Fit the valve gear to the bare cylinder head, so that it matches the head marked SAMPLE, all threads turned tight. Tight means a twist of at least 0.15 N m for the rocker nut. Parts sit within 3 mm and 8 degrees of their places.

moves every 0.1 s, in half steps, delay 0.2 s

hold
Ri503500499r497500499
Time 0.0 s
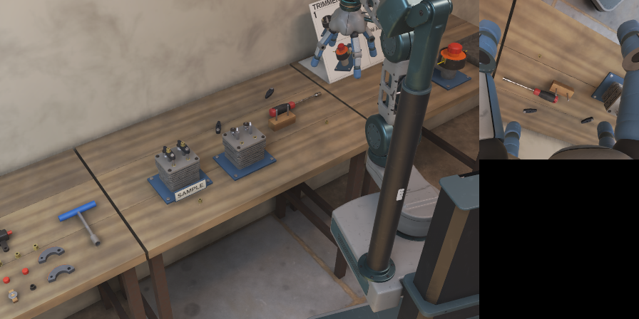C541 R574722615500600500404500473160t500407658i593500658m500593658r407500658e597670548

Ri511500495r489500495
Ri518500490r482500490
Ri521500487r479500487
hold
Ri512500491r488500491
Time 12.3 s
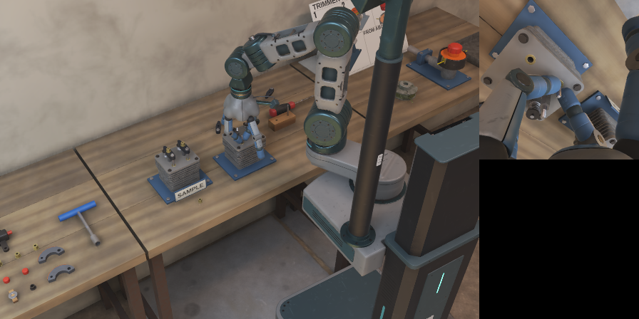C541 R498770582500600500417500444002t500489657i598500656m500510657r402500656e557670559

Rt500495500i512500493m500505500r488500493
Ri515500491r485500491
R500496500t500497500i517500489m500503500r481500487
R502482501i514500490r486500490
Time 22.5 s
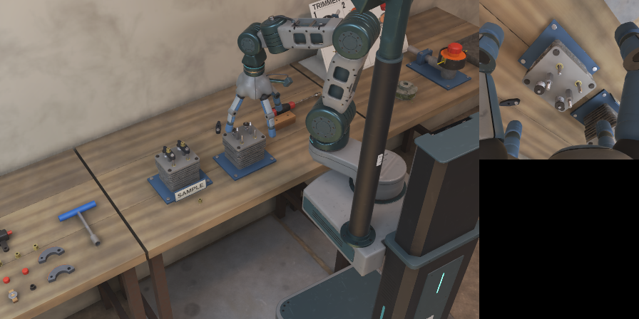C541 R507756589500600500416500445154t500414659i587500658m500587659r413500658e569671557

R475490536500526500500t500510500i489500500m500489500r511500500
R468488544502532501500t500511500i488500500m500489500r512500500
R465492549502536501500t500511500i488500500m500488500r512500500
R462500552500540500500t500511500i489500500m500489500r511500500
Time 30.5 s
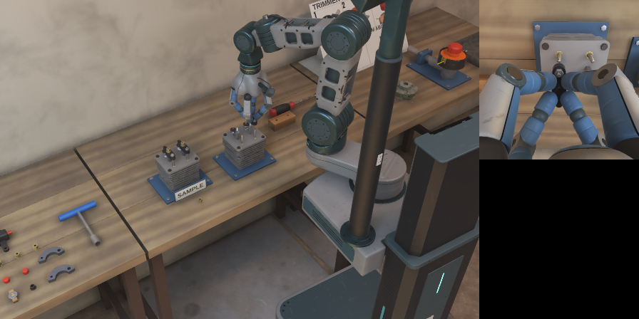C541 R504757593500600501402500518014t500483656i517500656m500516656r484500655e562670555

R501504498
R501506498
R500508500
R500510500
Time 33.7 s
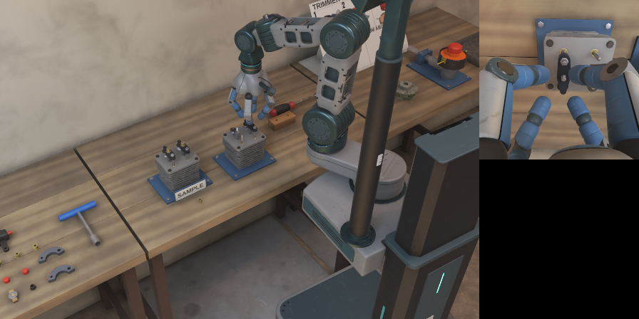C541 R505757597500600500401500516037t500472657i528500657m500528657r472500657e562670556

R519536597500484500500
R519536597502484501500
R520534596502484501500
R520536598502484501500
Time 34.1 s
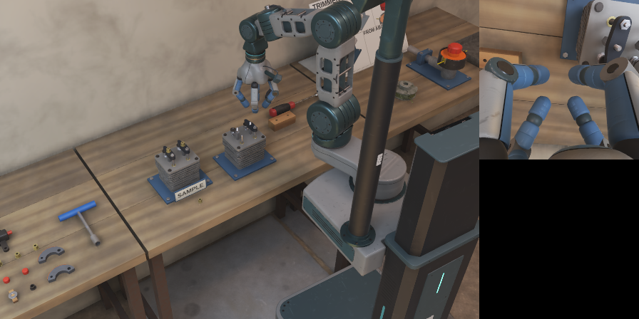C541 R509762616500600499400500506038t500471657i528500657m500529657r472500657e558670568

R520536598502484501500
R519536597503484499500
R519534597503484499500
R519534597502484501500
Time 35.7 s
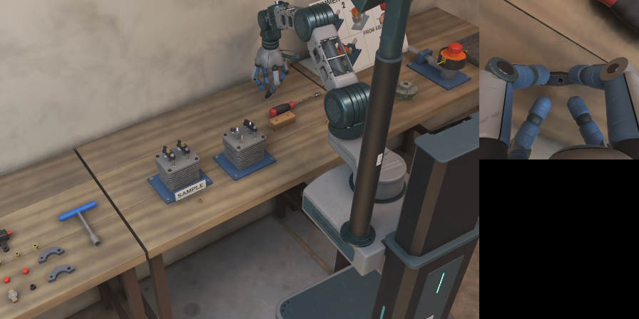C541 R522790682500600499406500467038t500471657i529500657m500529657r472500657e551697622

hold
hold
R498500499
hold
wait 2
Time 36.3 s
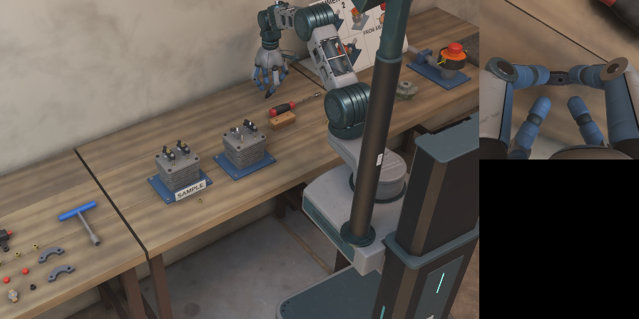C541 R522790682500600500405500467038t500471657i529500657m500529657r472500657e551697622

R502510501500502500500t500501500i499500500m500499500
R502520501t500504499i494500498m500494498r505500498
R502526501500502500500t500501500i499500500m500499500r500500501
R502522501t500503499i496500499m500496499r504500499
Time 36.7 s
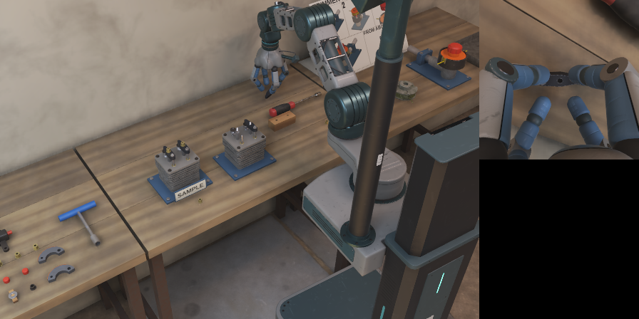C541 R522791682500600500405500468037t500472657i528500657m500528657r472500657e551697622

R500514500t500504501i497500501m500497501r502500501
R500506500r504500501
R500502500t500504501i497500501m500497501r503500501
R500502500t500506500i495500500m500495500r505500500
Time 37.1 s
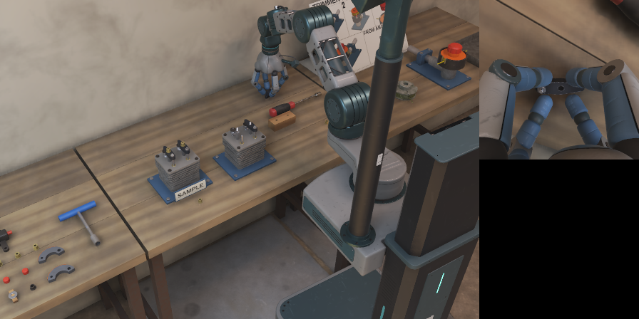C541 R522795682500600500405500469028t500476657i524500657m500524657r475500657e550699624

Rt500501500i495500500m500495500r501500500
Rt500500499i495500500m500499500
Rt500506497i495500497m500495497r507500497
Rt500511495i490500494m500489494r514500494
Rt500510496i489500494m500487494r514500494
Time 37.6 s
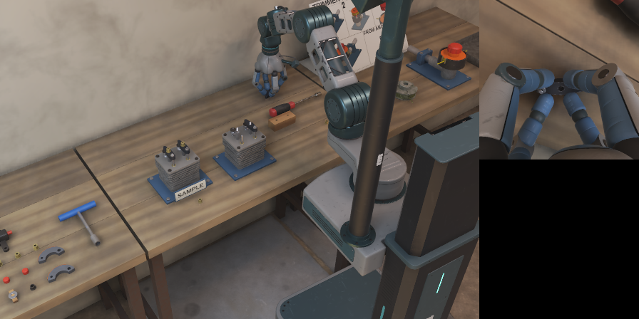C541 R522796682500600500405500469023t500478658i520500658m500521658r477500658e550699624

R500500500t500505498i495500497m500493497r508500496
R500498500t500504499i496500498
R499482497i495500498m500494498r507500497
R497462491500504500500t500505498i494500497m500493497r508500496
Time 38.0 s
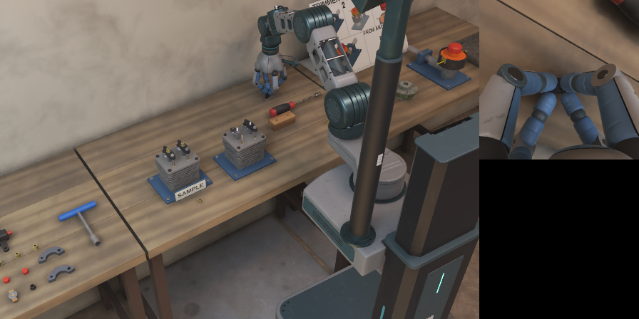C541 R522795682500600500405500469014t500483656i515500655m500516655r482500656e550699624

R489444466500522500500t500506497i492500497m500492496r509500496
R483438440500542500500t500507497i491500496m500491495r511500495
R476438418500554500500t500508496i490500495m500490494r512500494
R474442407498560499500i489500494m500488494r513500494
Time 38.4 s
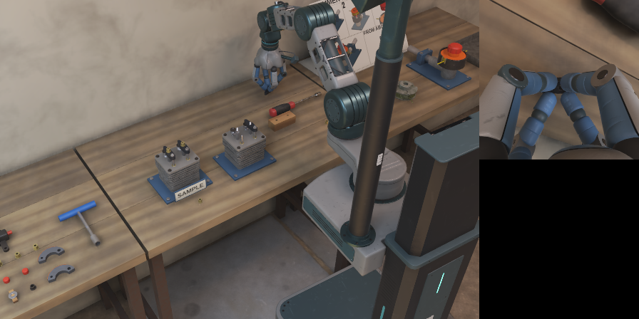C541 R521788679500600500403500475013t500484657i515500655m500516656r482500656e551694620

R471444403498564499500
R471444403498564499500
R473446402498564499500
R473448402497564501500
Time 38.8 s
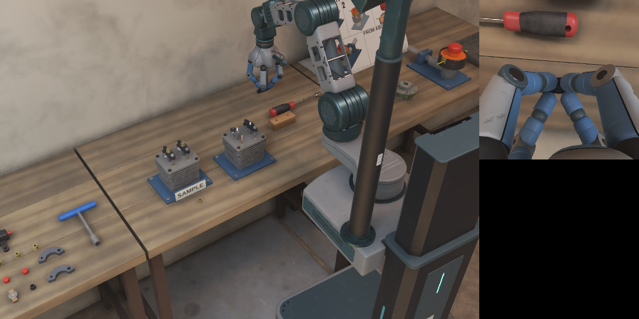C541 R516776661500600501402500517013t500484657i515500656m500516656r482500656e550682604

R471452400497564501500t500509495i488500493r514500492
R470456398498564499500e495478412
R468462394498564499500
R467468393498566499500
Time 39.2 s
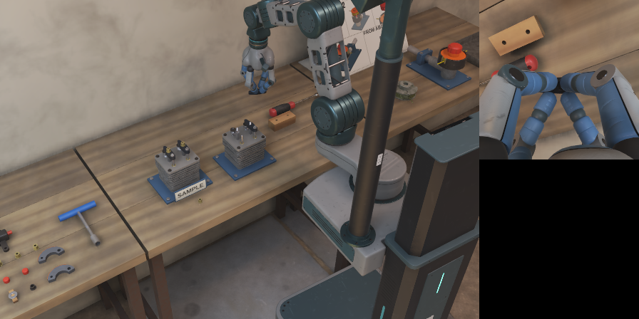C541 R510765640499600501420499560013t500484656i515500656m500516656r482500656e550674586

R470476395498564499500
R469480392498564499500
R468482391500564500500
R469484392500562500500
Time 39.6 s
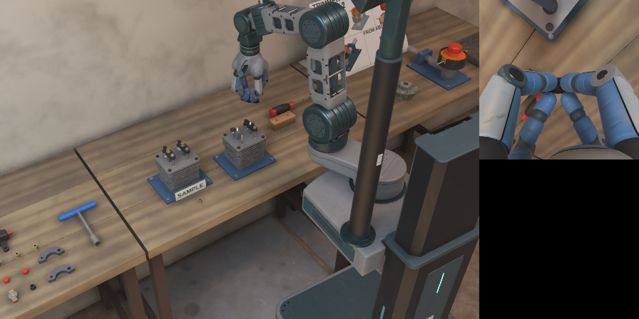C541 R504758618500600500456500590013t500484656i515500655m500516656r482500656e550671567

R472486399497558501500
R474490410497554501500
R481504439500538500500
R489518466500520500500
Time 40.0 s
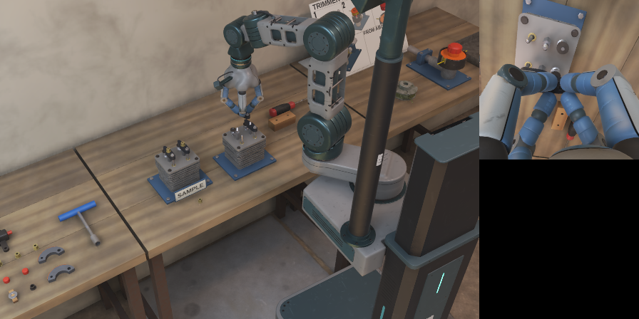C541 R497755595500600500500500600013t500484656i515500655m500516656r482500656e552670552

R496516488
hold
R500500500500500500500
hold
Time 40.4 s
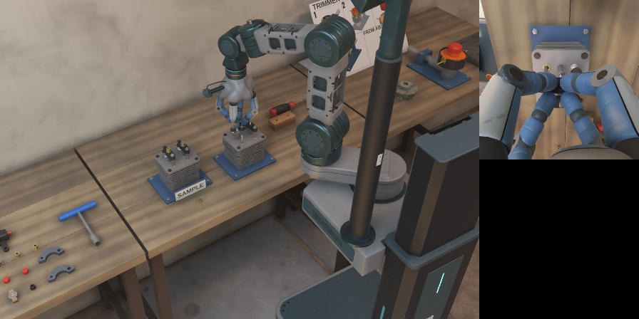C541 R494757586500600500519500598013t500484656i515500655m500516656r482500656e551670547

hold
hold
R502502501
R502506501
R502510501
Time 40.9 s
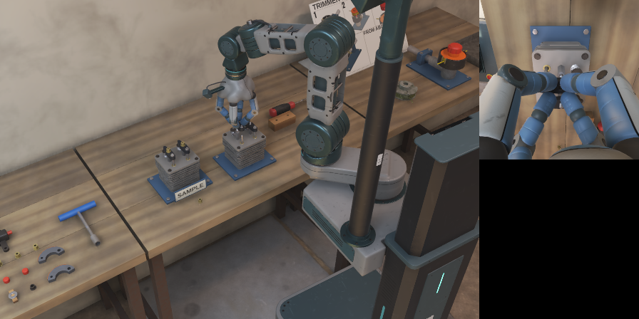C541 R494757586500600500519500598013t500484656i515500655m500516656r482500656e551670547

R502510501
R500510500
R500510500
R500512500
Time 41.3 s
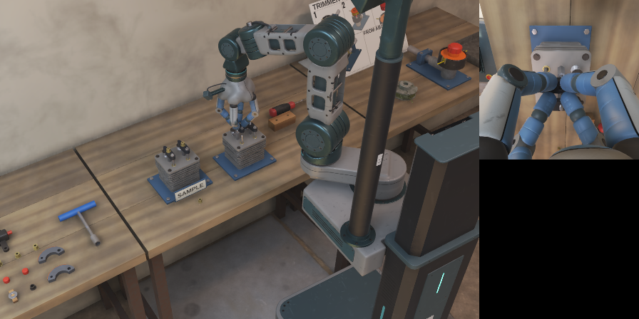C541 R495759586500600500519500598013t500484656i515500655m500516656r482500656e551670548

R500510500
R500510500
R500510500
R500512500
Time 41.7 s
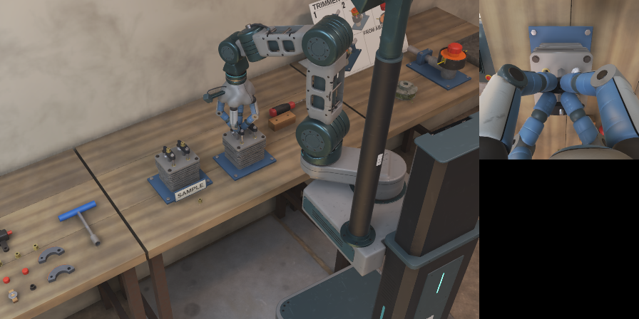C541 R495761586500600500519500598013t500484656i515500655m500516656r482500656e550670548

R502510501
R502506501
R500500500
hold
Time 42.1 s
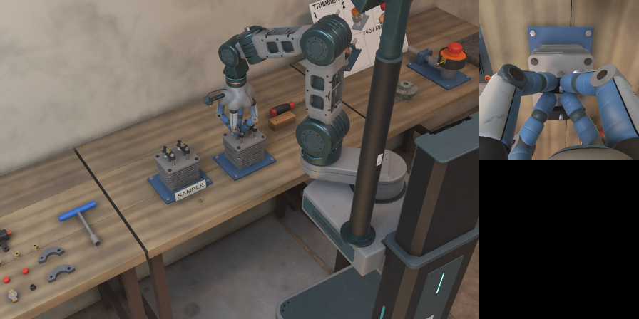C541 R494763586500600500519500598013t500484656i515500655m500516656r482500656e549670549

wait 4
Rt500509496i488500494r514500493
R500498500t500504498i494500497m500493496r509500496
Rt500496500i503500500m500503499r499500499
Rt500491501i510500502m500510501r492500501
Rt500490501i512500502m500511502r491500501
Ri509500502m500508502r493500502
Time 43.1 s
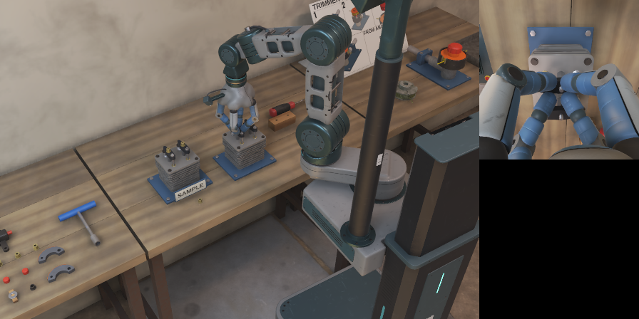C541 R494763586500600500519500598016t500482656i516500655m500517655r482500655e549670549

R502496501t500500501i500500501m500502501r499500501
R502482501t500505499i492500498m500494498r506500498
R505468503500498500500t500503500i498500500m500498500r502500500
R524462514500484500500t500503499i495500498m500494498r506500498
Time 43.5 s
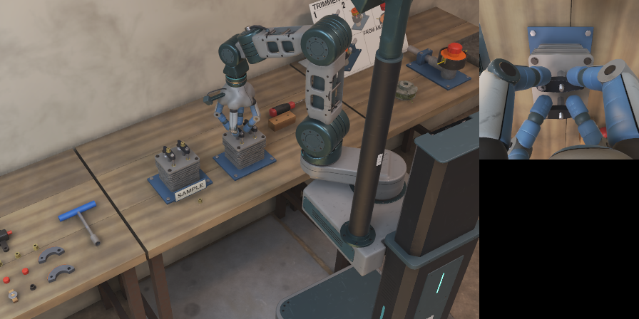C541 R495763586500600500519500598032t500475658i525500658m500526657r475500657e550670549

R549466531500466500500t500499501i502500501m500501501r499500501
R569486547498452499500
R581506555498444499500
R586518558498440499500
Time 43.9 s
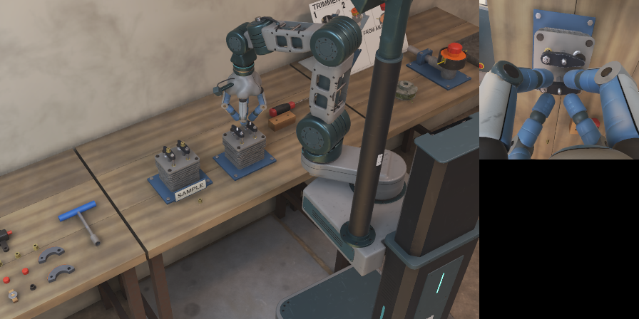C541 R501755591499600501502499600025t500477657i521500657m500522656r479500656e555670548

R589518558500438500500
R588520560501438498500
R586524558501438498500
R586530556501438498500
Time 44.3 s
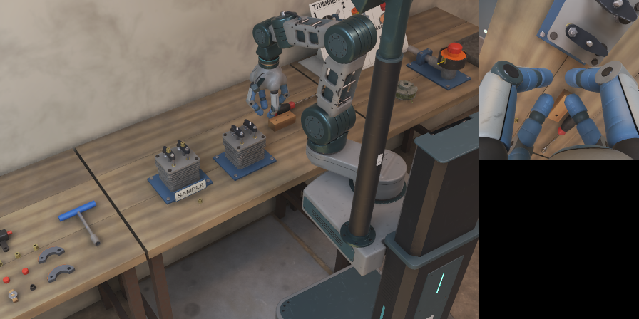C541 R517758601499600500464500593027t500476658i523500658m500523657r477500657e564671551

R584534555500438500500
R581538555500438500500
R579544554501438498500
R581548552501438498500
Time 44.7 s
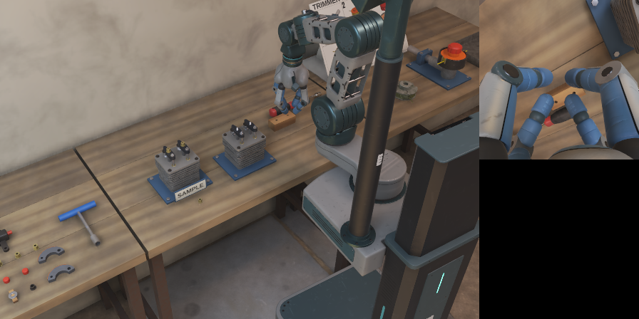C541 R538766615499600500423500564028t500476658i523500658m500523657r477500657e571671557

R579548551501438498500
R578550553500438500500
R576550552502438501500
R572550547502442501500
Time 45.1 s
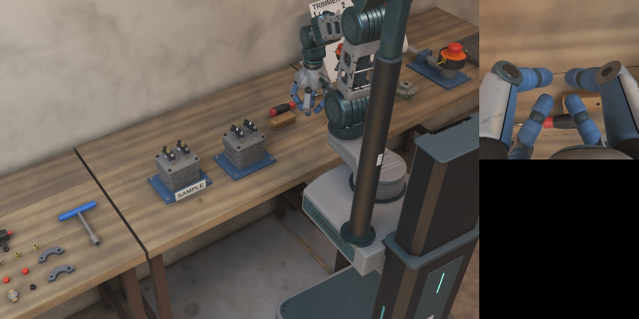C541 R553775625500600499404500529028t500476658i523500658m500523657r477500657e576670569

R562548540503450499500
R540542527501468498500
R517534514501486498500
R505520503503496499500
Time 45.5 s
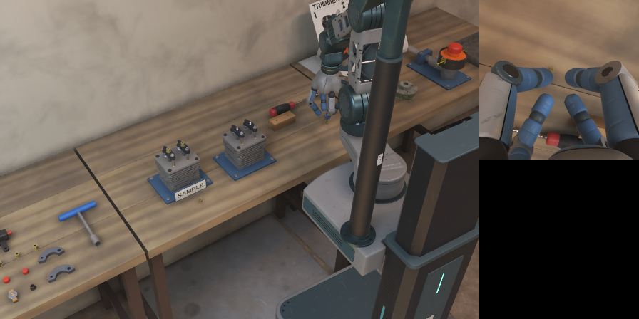C541 R569787636500600499401500484028t500476658i523500658m500523657r477500657e582670585

hold
hold
hold
R498506503t500504500i497500500m500496500r504500500
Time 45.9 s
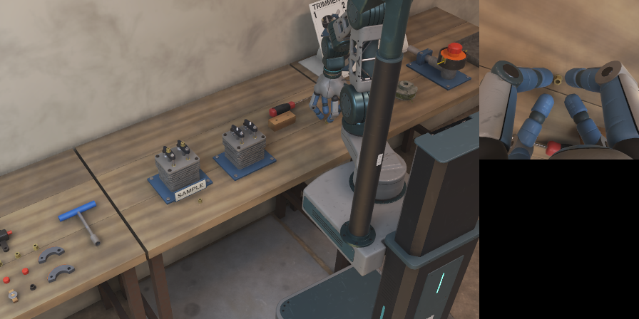C541 R570790637500600500402500480028t500476658i523500658m500523657r477500657e582671590

R498514506t500504498i495500498m500496498r504500498
R499520504t500503500i497500500m500497500r503500500
R499522502t500503499i496500499m500497499r503500499
R500520500t500500501i500500501m500500501r500500501
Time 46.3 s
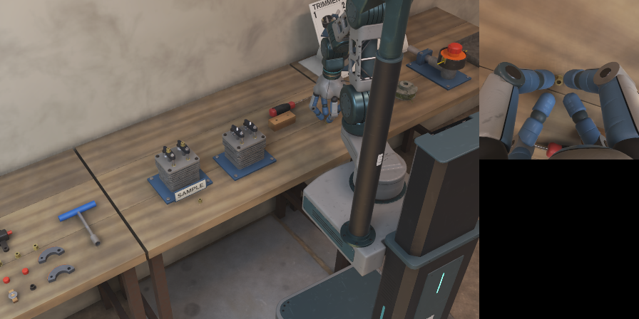C541 R570792637500600500402500481021t500480657i520500657m500520656r480500656e581672591

R500516500t500502499i496500499m500497499r503500499
R500510500t500504501i497500501m500498501r503500501
R500508500i496500501m500497501
R500506500t500504501i496500501m500497501r503500501
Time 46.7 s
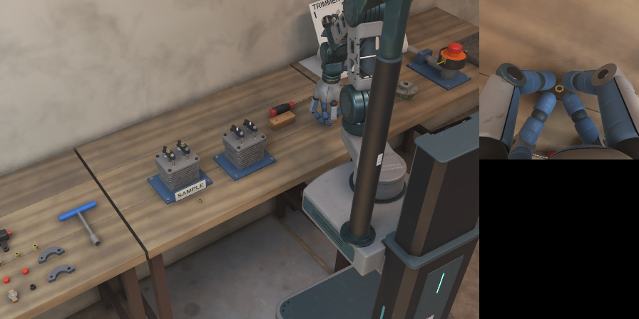C541 R570796637500600500402500481017t500482657i517500657m500518656r482500656e580673596

R498506499t500505500i495500500m500496500r504500500
R498508499t500506500i494500500m500495500r505500500
Rt500506500i499500500m500495500r501500500
Rt500502498i496500498m500497498r504500498
